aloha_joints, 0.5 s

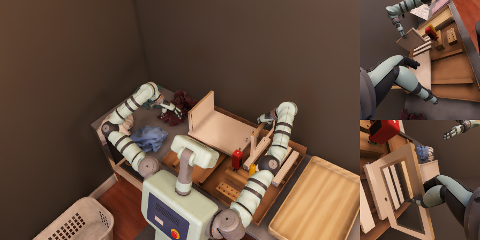R joints 119 30 -47 24 142 -115 -55, 704 -73 276, 37 11 -92, -38 92 -4, 10, tips 15 34 104, 16 59 107, 3 54 106. L joints 130 115 -77 108 165 -103 8, 419 340 326, -1 1 -100, -57 82 1, 81, tips 13 11 103, 18 -89 104, 4 -90 105. Torso joints 111. Base. Camera -336 -503 1373, 51 52 -69, 65 -76 -9
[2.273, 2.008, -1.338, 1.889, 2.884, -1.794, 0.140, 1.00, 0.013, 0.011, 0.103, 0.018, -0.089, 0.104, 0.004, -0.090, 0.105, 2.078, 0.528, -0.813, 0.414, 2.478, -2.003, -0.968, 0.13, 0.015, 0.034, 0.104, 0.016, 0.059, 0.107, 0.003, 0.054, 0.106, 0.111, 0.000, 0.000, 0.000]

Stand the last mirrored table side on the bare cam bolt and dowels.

[2.277, 1.998, -1.331, 1.898, 2.878, -1.792, 0.159, 1.00, 0.013, 0.011, 0.103, 0.018, -0.089, 0.104, 0.004, -0.089, 0.105, 2.067, 0.546, -0.808, 0.438, 2.485, -2.005, -0.961, 0.00, 0.012, 0.052, 0.095, 0.017, 0.055, 0.106, 0.004, 0.040, 0.100, 0.111, -0.002, 0.089, -0.001]
